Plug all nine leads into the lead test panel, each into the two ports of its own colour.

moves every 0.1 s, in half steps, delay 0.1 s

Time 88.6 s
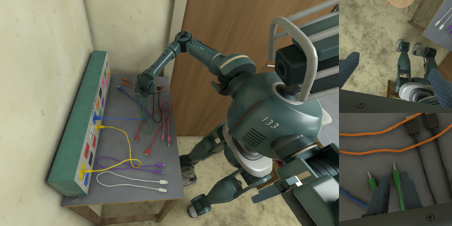C550 R493680432501588548600500497020e537606459 L558578253500600500466500594110e621554228

R500520500
hold
hold
hold
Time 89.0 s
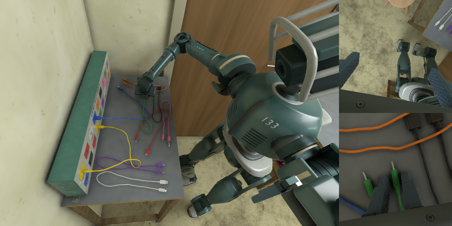C550 R493684432501588547600500497020e536607459 L558578253500600500466500594110e621554228

R500500500500500500480
hold
hold
hold
hold
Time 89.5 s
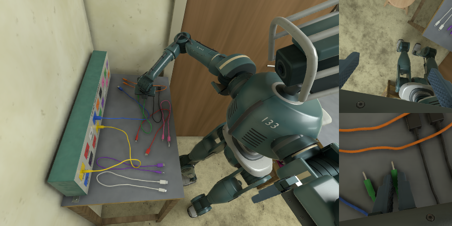C550 R493684432501588547600500497009e536607459 L558578253500600500466500594110e621554228

hold
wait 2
R498472498500498500500
R492444492500492500500
R472428464500470500500
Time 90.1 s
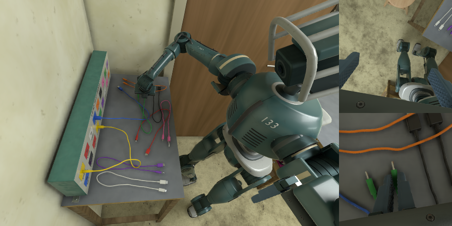C550 R492681432500588547600501498008e536606459 L558578253500600500466500594110e621554228

R451430437502448500500e471484478
R439442414502428500500e462482470
R437456406500418500500e464486468
R441466407500412500500e471490474
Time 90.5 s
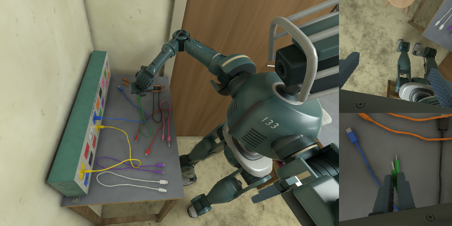C550 R483667418482588544592500538008e533603456 L558578253500600500466500594110e621554228

R443466409500412500500e479490479
R443468411500412500500e483488483
R441470411500412500500
R429474412500412500500
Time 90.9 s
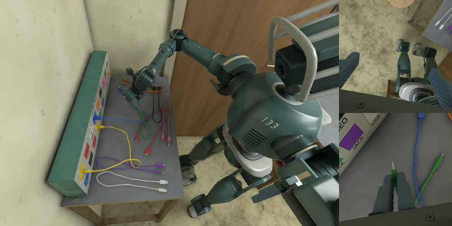C550 R470660399459588524552501585008e527601451 L558578253500600500466500594110e621555228

R419484413500414500500
R422520431500428500500
R436558456500448500500
R457572480500472500500e483516479
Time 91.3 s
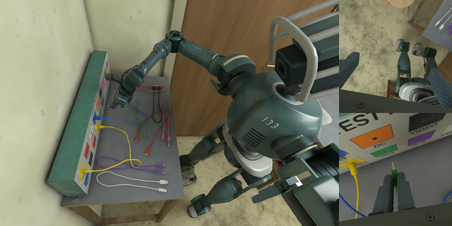C550 R455661383452588499499501600008e523600446 L558578253500600500466500594110e621554228

R476562493500488500500
R490536499
hold
R500504502
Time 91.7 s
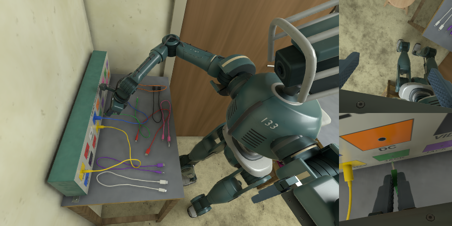C550 R450671382452588495490501600008e520603442 L558578253500600500466500594110e621555228

hold
hold
R496500502
R492502502498500498500
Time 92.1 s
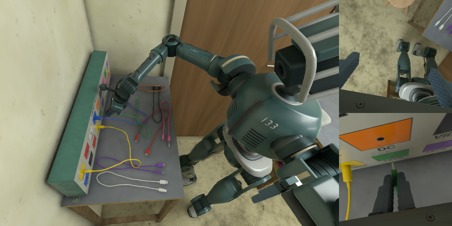C550 R450671382452588495491501600008e520604442 L558578253500600500466500594110e621555228

R488502499
R486502499
R484500497
R482500499
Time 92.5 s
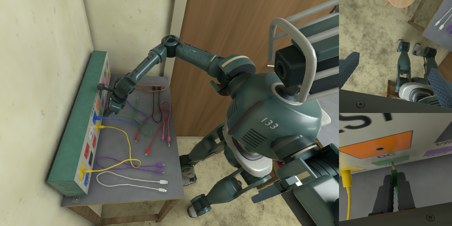C550 R447671382453588494491502600008e519604441 L558578253500600500466500594110e621555228

R476500499
R478500499
R478500497
R474500497
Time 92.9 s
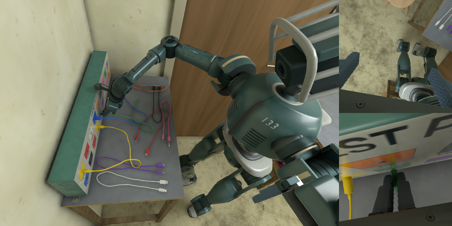C550 R444671382454588494491502600008e518604439 L558578253500600500466500594110e621555228

R478500499500500502500
R480500499
R486502499
R494502500
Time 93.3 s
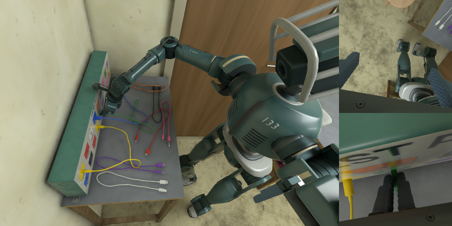C550 R444671382455589495491501600008e517604438 L559578253500600500466500594110e621555228

R498502500
R502500500
R502500500
hold
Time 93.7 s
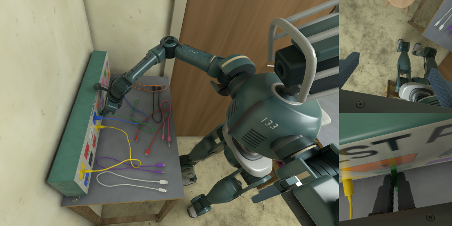C550 R444671382453588494491501600008e517604439 L558578253500600500466500594110e621555228

hold
hold
R502500500500500500510
hold
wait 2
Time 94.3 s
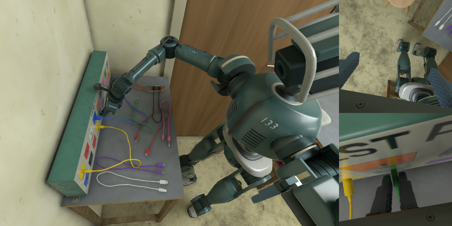C550 R444671382453588494491502600017e518604439 L558578253500600500466500594110e621555228

R502496500
R516476501502500500500
R532454510502502500506
R540452538502510502500
